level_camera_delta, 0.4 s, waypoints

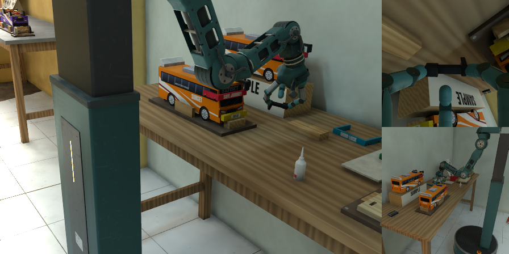R 303 376 1271, -12 84 53, -78 -41 47, 43, tips 0 -39 152, 36 21 152, -7 4 143. Base. Camera 481, 1 36 93, 100 -3 0

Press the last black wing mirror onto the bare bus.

R486475493524562531485t500526491i467481486m500500500 B500500500
